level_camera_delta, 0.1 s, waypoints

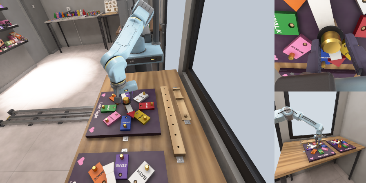R -112 409 454, 0 100 -1, 97 0 25, 38. Base. Camera 471, -6 62 78, 99 10 0

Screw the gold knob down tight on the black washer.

R503499492500443500499 B500501500
